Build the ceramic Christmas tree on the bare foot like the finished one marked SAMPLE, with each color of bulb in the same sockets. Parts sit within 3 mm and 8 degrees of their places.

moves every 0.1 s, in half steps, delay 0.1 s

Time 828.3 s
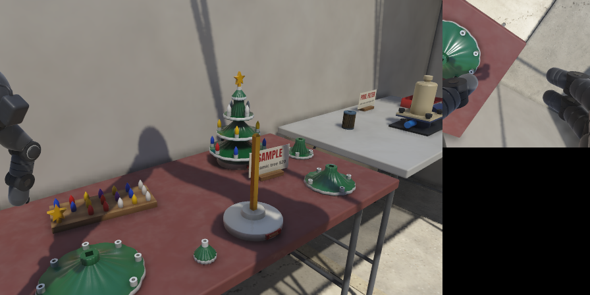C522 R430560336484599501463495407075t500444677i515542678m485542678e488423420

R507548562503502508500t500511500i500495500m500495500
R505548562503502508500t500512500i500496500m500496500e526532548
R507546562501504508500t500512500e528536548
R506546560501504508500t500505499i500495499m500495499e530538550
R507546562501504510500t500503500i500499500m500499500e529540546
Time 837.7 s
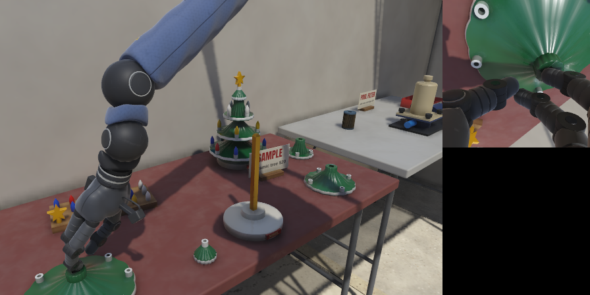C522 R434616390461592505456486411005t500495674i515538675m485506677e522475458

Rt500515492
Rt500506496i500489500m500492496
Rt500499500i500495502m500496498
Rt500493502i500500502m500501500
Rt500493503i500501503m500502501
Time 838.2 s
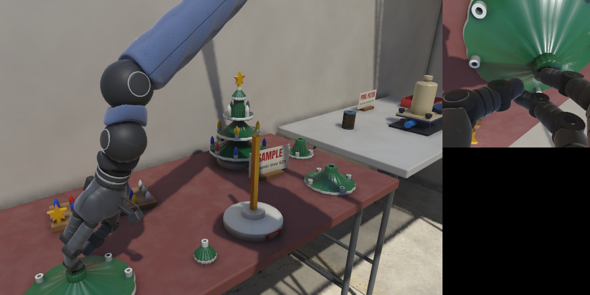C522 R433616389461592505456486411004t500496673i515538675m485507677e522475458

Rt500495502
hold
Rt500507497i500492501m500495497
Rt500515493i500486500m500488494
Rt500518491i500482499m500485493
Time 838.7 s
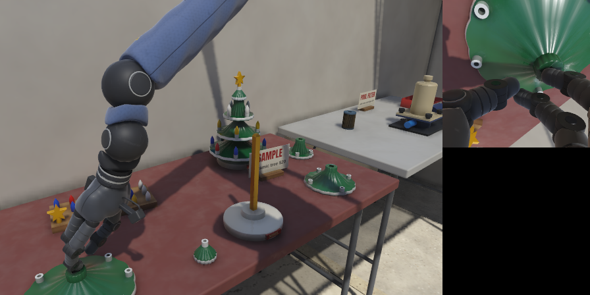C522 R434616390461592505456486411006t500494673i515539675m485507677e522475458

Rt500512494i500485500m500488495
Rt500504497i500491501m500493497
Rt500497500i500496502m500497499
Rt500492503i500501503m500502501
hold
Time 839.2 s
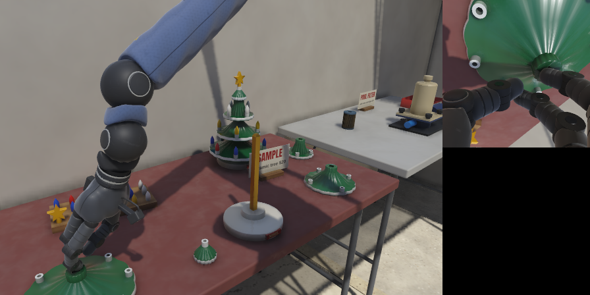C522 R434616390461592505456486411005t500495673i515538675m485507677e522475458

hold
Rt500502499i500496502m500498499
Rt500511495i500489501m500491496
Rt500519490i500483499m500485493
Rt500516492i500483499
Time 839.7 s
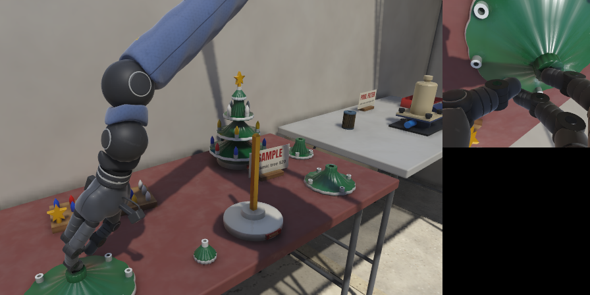C522 R433616389461592505456486411002t500497672i515538675m485506677e522475458

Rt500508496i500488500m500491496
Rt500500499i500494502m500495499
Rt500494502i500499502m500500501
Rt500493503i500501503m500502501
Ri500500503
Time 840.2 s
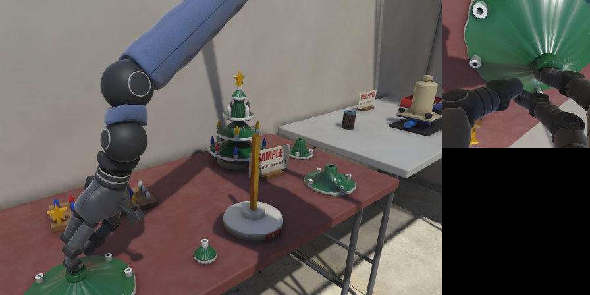C522 R434616390461592505456486411006t500494673i515539675m485507677e522475458

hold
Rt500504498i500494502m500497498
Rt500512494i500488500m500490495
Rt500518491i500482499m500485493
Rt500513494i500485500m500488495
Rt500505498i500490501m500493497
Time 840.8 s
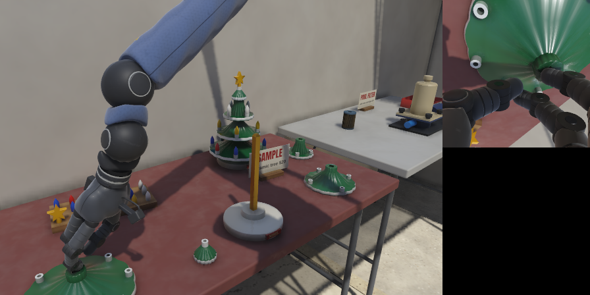C522 R433616389461592505456486411000t500499672i515537675m485507677e522475458

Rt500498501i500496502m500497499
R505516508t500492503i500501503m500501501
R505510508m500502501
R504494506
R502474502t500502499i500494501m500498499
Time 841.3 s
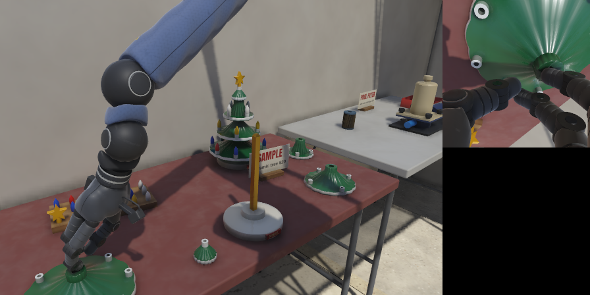C522 R434616390461592505456486411009t500492675i515540676m485508678e522474458

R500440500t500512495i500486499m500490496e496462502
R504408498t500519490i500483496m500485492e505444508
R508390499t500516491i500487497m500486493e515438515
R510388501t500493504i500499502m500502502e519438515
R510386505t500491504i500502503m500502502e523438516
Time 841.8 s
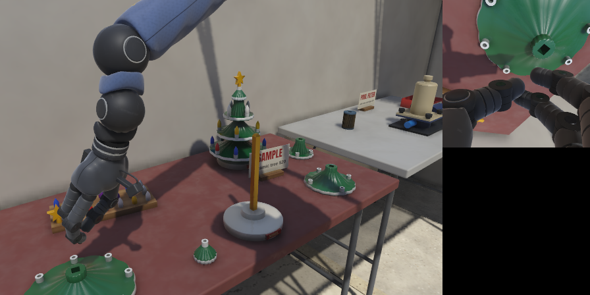C522 R435596391462592508455489411000t500499672i515523674m485506677e525461461

R515388507i500501503e531440518
R519390511500498498500i500497501e538440519
R525390512i500496500e550442524
R533392518i500495500e554446524
R540396521t500500501i500495500m500499500e566450529
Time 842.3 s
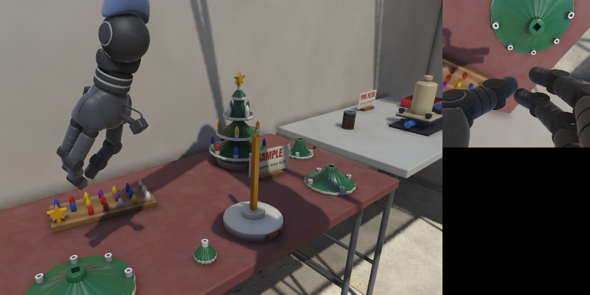C522 R439571394462592507456489411003t500490676i515524678m485508678e533448465

R548404527500498500500t500501501i500495500e576458530
R559412532t500498501i500495500e591466535
R567422539500498500500t500498500i500495500
R576434545500496498500i500495500m500499500
R584450550500496498500i500495500
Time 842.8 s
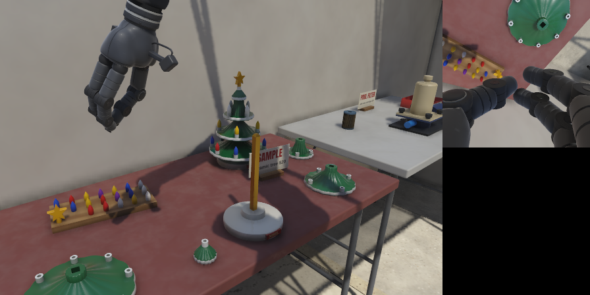C522 R454546403461592506458488410000t500489677i515516678m485507678e560437475

R588462552i500495500
R592478555500496500500i500495500e643526531
R595492557i500495500
R595502557498496498500t500504498i500497498m500497498
R594508555498496498500t500513494i500492496m500490495
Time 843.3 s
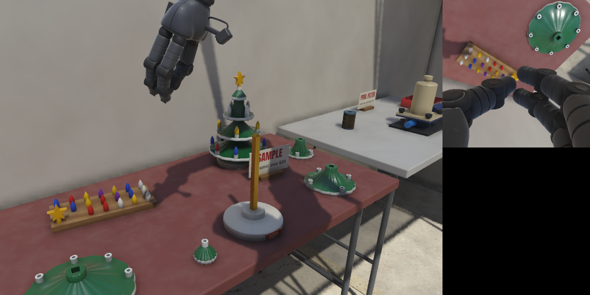C522 R478539418461592504461488409000t500489676i515509678m485506678e597445481

R594510555500496500500t500520490i500487493m500485492
R594510555500496500500t500518491i500487494m500485493
R592510555t500511495i500493497m500490496
R592510555500496500500t500504498i500498499m500495498
R594512555t500498500i500503501m500500501
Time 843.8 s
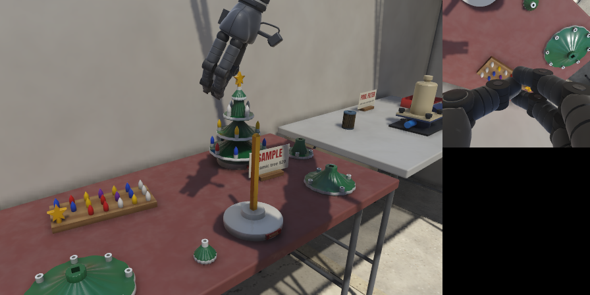C522 R500542431460592502464486408000t500495674i515505675m485504677e628458479

R592512555500498500500t500497501i500504502m500502501e639572452
R582514548500498498500m500501500e617566453
R567516539500496498500i500502501e593544457
R542520525e562512471
R521520512
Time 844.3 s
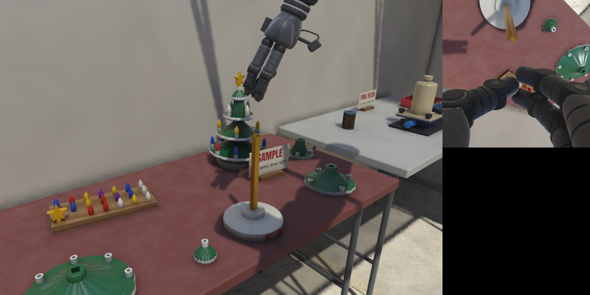C522 R524547445460592499468485406000t500492675i515509677m485505677e663474467

R508512503
Rt500508496i500494497m500494497
Rt500516492i500487494m500487494
Rm500487494
R497500492t500510495i500493497m500491496
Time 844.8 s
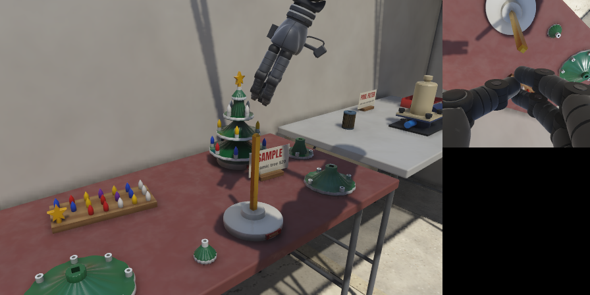C522 R526549446461592500468486406000t500495674i515505676m485504677e664474466

R481508481t500498499i500503500m500502499
R461520467500502500500t500482502i500519502m500514501
R438534452t500475502i500527502m500530502
R423542442502504500500t500473503
R417544436i500515501m500519501
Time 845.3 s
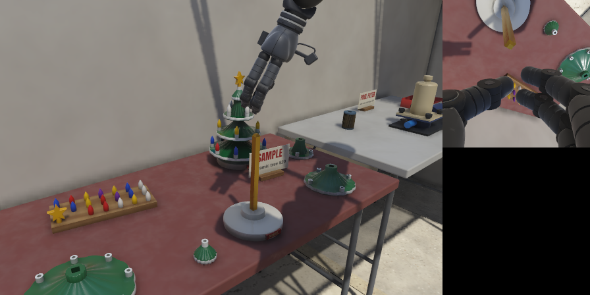C522 R516555439461592500466486407026t500476676i515525678m485522678e646467474

R419544434500504502500
R419544434500504502500i500503500e364464528
R421544434t500500499m500500499e355460521
R419542434502502502500t500501500e351470513
R419544436502504502500m500499500e350482503
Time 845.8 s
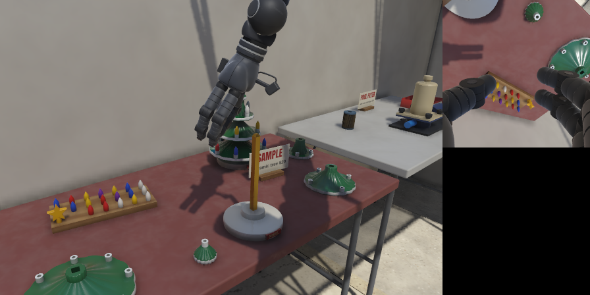C522 R496567425461592502463487408048t500464677i515534678m485535678e614458482

R419544434
R419544436500502500500
R421544436500502500500
R421544436500504500500e365510470
R421544434e367510464
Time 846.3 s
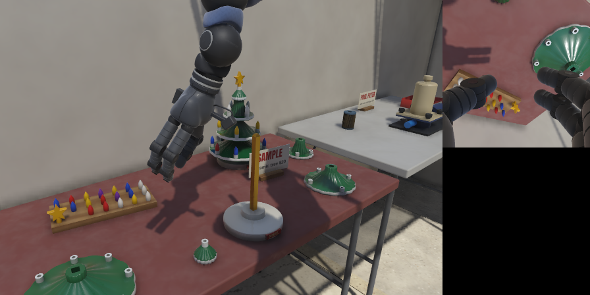C522 R471581408462592505460488409047t500465677i515534678m485534678e564455478

R419542434500502502500
R419544436500504502500
R421546436
R421542436500502500500e394528446
R421542438502504500500e397526439
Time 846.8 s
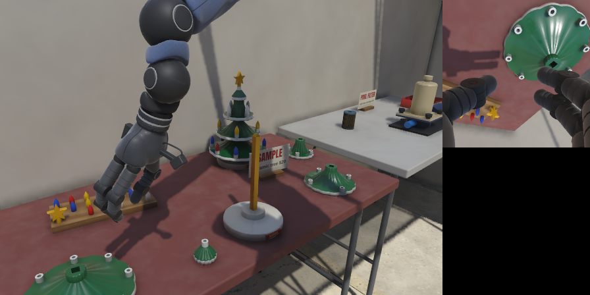C522 R451593393462592506458489410047t500465677i515534678m485534678e537460468

R423544440e405532439
R432542443500502502500e423534442
R455544461500502502500
R476530480
R493516492
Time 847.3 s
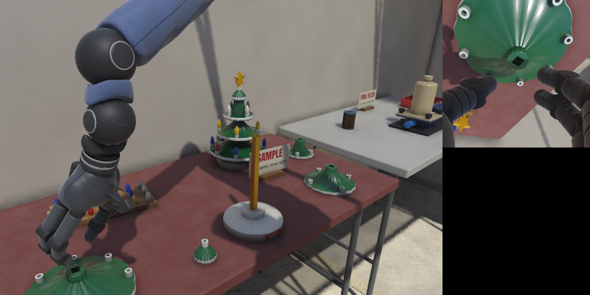C522 R432606379463592508455490411047t500465677i515534678m485534678e512469452

hold
hold
hold
R500508498
R500520498
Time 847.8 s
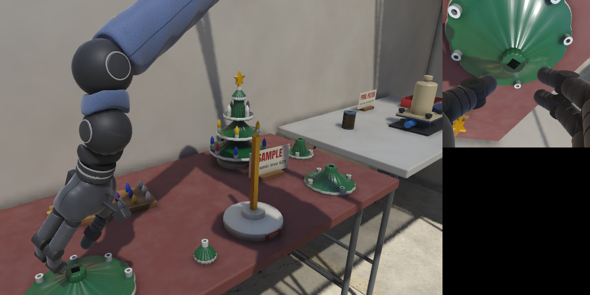C522 R431607379462592508455489411047t500465677i515534678m485534678e512469452

R500532500
R502536500e498524494
R504534498
R502526498
R502516498
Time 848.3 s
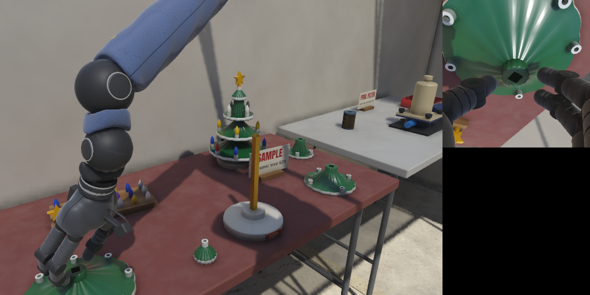C522 R431616379462592508455489411047t500465677i515534678m485534678e511476450

R502508498
R502502498
hold
hold
Rt500505500i500495500m500495500
hold
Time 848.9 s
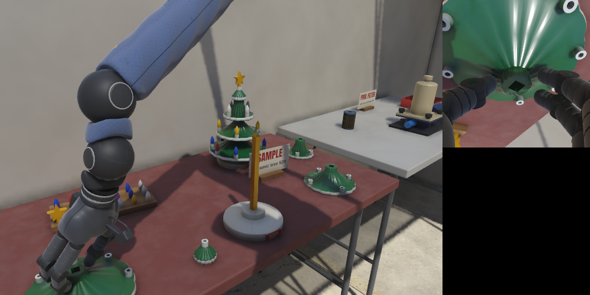C522 R431619379462592508455489411047t500465677i515534678m485534678e511477450

Rt500505500i500495500m500495500
Rt500505500i500495500m500495500
Rt500505500i500495500m500495500
Rt500500499i500495500m500495500
Rt500499500i500495500m500495500
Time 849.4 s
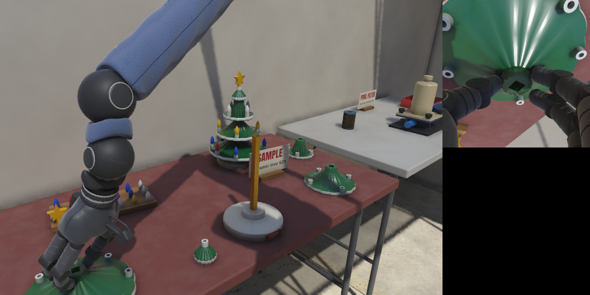C522 R431619379462592508455489411032t500471677i515527678m485526678e511477450

Ri500500499m500495500
Ri500501500m500494500
Rt500505499i500496499m500497499
Rt500513496i500490498m500492497
Rt500514495i500489497m500491496
Rt500515495i500489497m500489496
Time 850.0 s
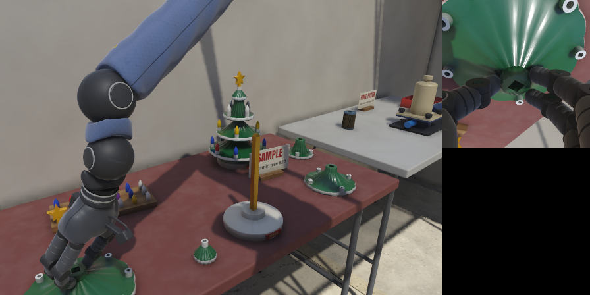C522 R431619379462592508455489411028t500472676i515524678m485521678e511477450

Rt500515495i500488497m500489496
Rt500516495i500487496m500488496
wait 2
R502494498
R502490498t500517494i500486496m500487496
R502476498t500519493i500485495m500486495
R502456498t500521492i500484494m500485494
R504426498t500522492i500482494e507454512
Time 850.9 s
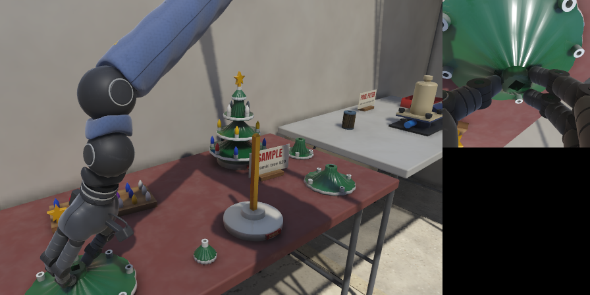C522 R431615379462592508455489411025t500473676i515524678m485516676e512475451

R508402501t500522492i500480493m500491497e511436513
R515386507
R525388514502498498500i500479492m500490497
R534390522
R542396527e555438536
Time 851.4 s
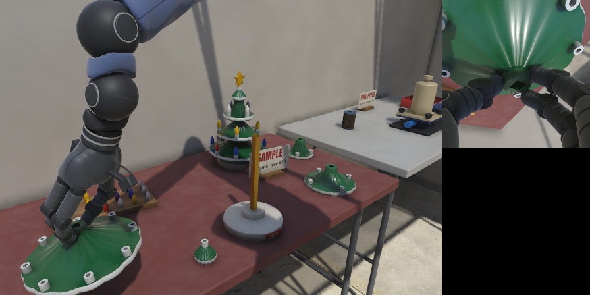C522 R436589383462592508456490411024t500474676i515525679m485516677e520458458

R553402534500498500500e569442543
R561410540e584452548
R570418545500498500500e598460551
R572426549500496498500e604468548
R576432552e616478550
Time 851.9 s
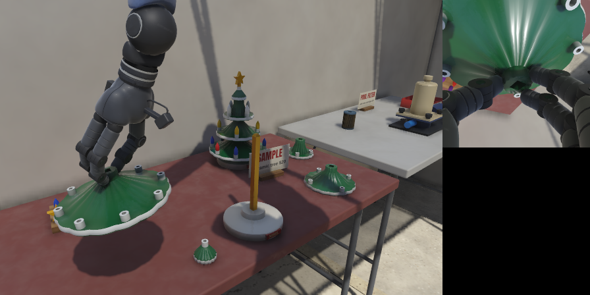C522 R453567394462592506458489410024t500474676i515525679m485516677e543445469

R580438554500496500500e626486547
R584446556e632496542
R587450558502498500500e637502538
R587456560502496498500e645514533
R589460560500496498500i500478491m500491497e654522527
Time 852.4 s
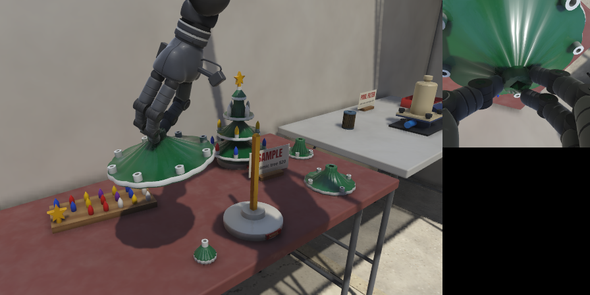C522 R472555407461592506461489409024t500474676i515525679m485516677e570443478

R589460560500496498500e662530520
R591460559e661536510
R589462560500496500500
R589464560
R589468562502498500500
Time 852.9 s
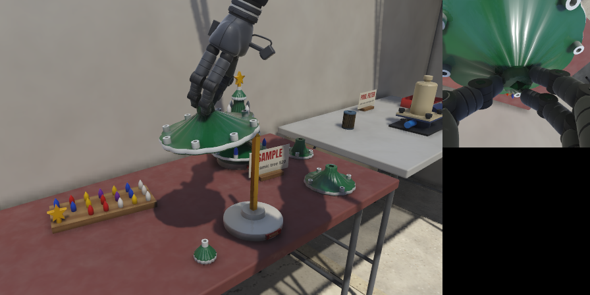C522 R498545425461592503465488407024t500474676i515525679m485516677e619455481

R589474558502496498500
R584484556
R582496556500498500500
R570516547500498500500
R553532534
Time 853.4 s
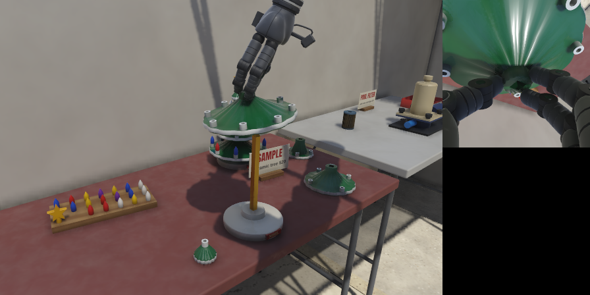C522 R519544439461592502467488406024t500474676i515525679m485516677e654471471

R529538518502498498500
R515534507
R504518502i500477491m500492498
R502502498
hold
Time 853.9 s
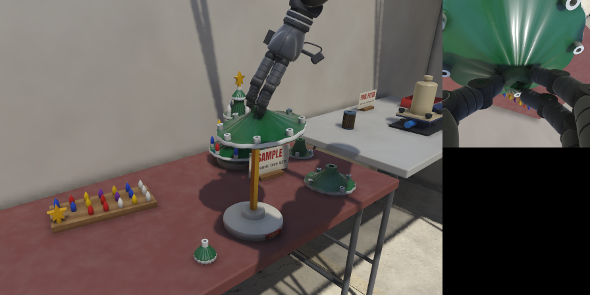C522 R523552442461592502468489406024t500474676i515525679m485516677e659473468

hold
R504494498499500508500
R504496498495498516500
R508496499494498521500
R506496500494498521500
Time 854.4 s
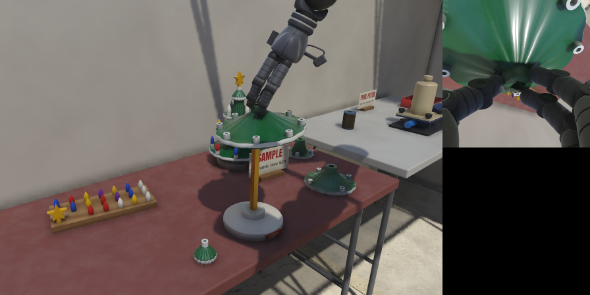C522 R524552442453588500470484406024t500474676i515525679m485516677e669477463

R504498498497500514500
R502500498
R500504496
R500508496
R502510498i500476490m500493497
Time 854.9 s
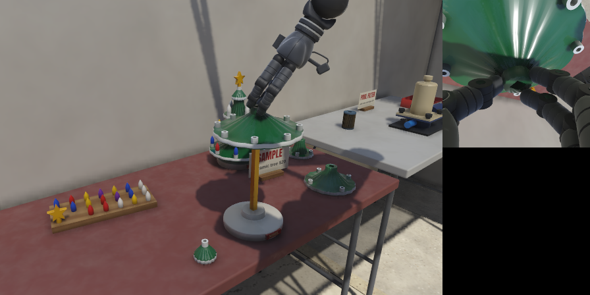C522 R523554442448585498471481406024t500474676i515525679m485516677e674480459

R504510498
R504516498
R504524498e508508493
R504532498e506510494
R504540498e506510494
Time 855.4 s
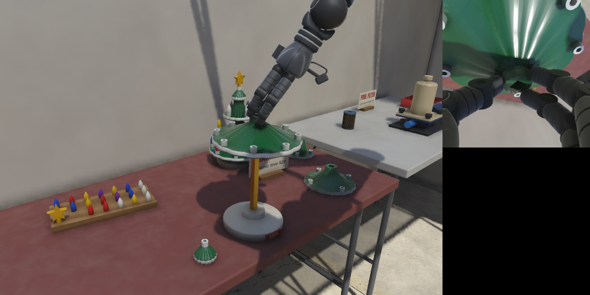C522 R523561442447585498471480406024t500474676i515525679m485516677e675481458

R504554498e504506496
R504566498
R504570498e491476509
R504570498e479458518
R504572498e466448525
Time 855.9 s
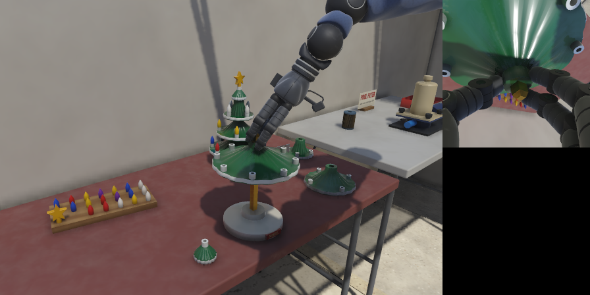C522 R523579442448585498471480406024t500474676i515525679m485516677e672477461

R504572498m500494498e462452527
R504570498
R504568498
R504560498
R506550498e453480522
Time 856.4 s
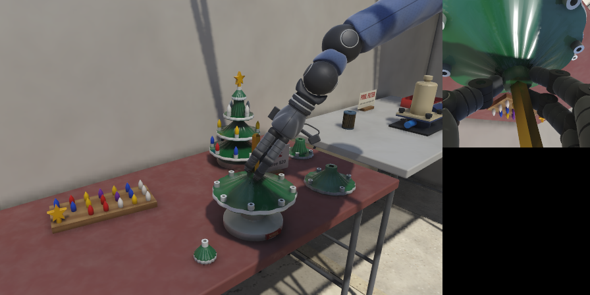C522 R523598442448585498471480406024t500474676i515525679m485516677e660469468

R504538496500498500500e457480519
R504532496e461484517
R502520498t500520492i500475489e471488512
R504510496
R504502496
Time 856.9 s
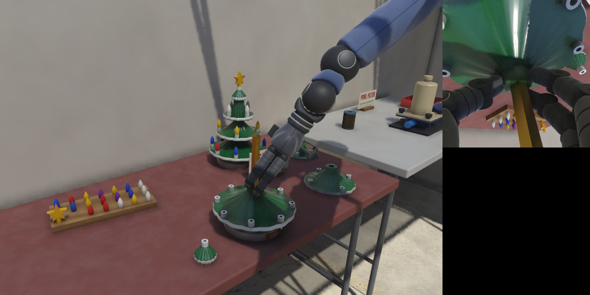C522 R524606442447585497472480406024t500474676i515524678m485516677e651465472

R504500496
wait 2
R502500498t500511497i500487496m500497500
Rt500501500i500500501m500500501
Rt500499500i500501500m500502500
Rt500497500i500502500m500503500
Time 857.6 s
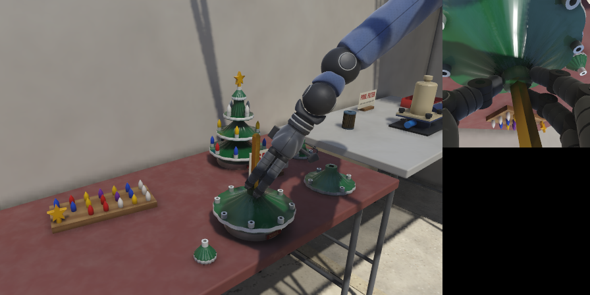C522 R524607442447585498472480406026t500472677i515526679m485516677e651465472

Rt500497499i500503499m500505500
Rt500492500i500507499m500515501
Rt500492500i500509499m500520501
Rt500496500i500506500m500517501
Rt500499500i500502500m500507500
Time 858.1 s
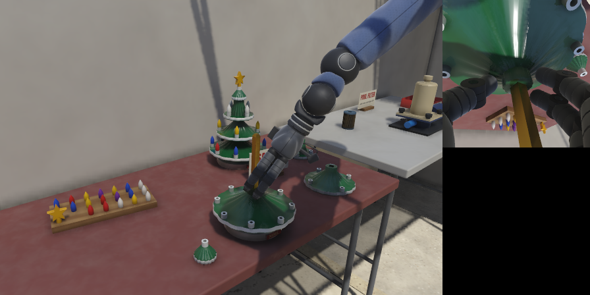C522 R524607442448585497472480406048t500464676i515534678m485534678e650466473

Rm500500501
R512488493e508488499
R529476488e529480490
R545462485t500508500i500491500m500493500
R551450482500502500500t500511500i500488500m500487500
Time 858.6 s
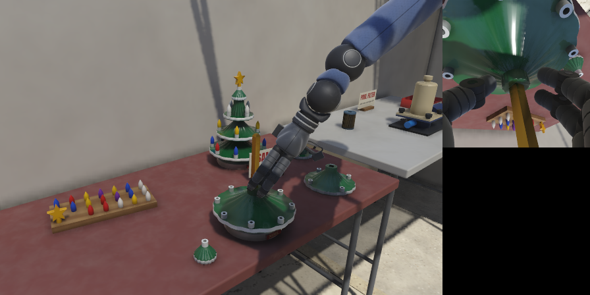C522 R529603440448585498472480406045t500466676i515533678m485533678e657462470

R527448488500504496500t500511500i500488500m500487500
R486456497499504492500t500502499i500498499m500497499
R436464509497506488500t500509498i500492498m500493498
R405472517497508486500t500501500i500499500m500498500
R389476520497508486500t500508498i500493498m500492498
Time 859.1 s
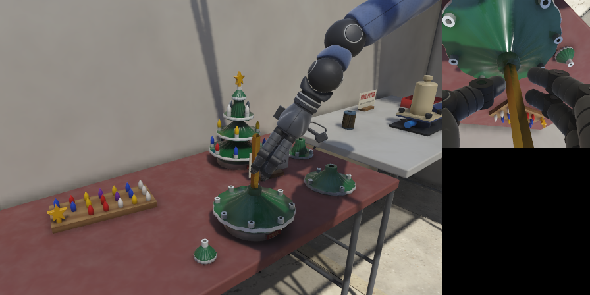C522 R523593441454589499466481408020t500478676i515520677m485520677e652462472

R385478519497508486500t500514495i500489497m500488497
R387480518497508486500t500517493i500487495m500486495
R389478518497508486500t500510497i500491498m500492498
R391478516497508486500t500489505i500508503m500509503e367502524
R391480514497508488500i500511505e369496516
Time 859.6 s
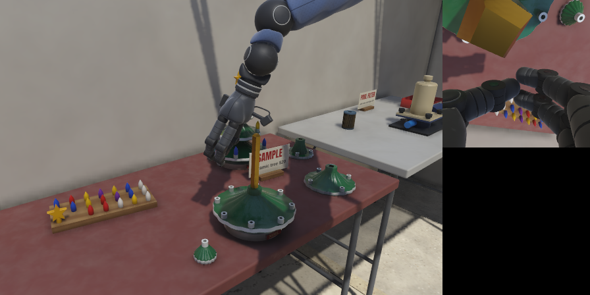C522 R493589447465594498457482411000t500490672i515510675m485510675e618466481

R389478512497508488500e370494510
R392480510495508486500e368494502
R390480508495508486500e369496496
R390480506497508488500e367496488
R392482504497508488500e368496482
